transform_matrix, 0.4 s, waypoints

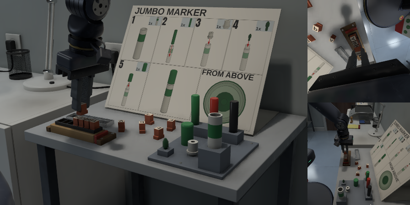R 391 213 80, -7 18 -98, -95 -32 0, 15. Base. Camera 58 -608 345, 51 81 -29, 84 -54 -2
matrix: 0.316 -0.947 -0.067 0.391 -0.929 -0.322 0.183 0.213 -0.195 0.004 -0.981 0.080; gripper: 0.015
base: 0.000 0.000 0.000

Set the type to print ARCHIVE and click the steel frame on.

matrix: 0.390 -0.917 -0.083 0.380 -0.900 -0.398 0.178 0.247 -0.197 0.005 -0.980 0.074; gripper: 0.008
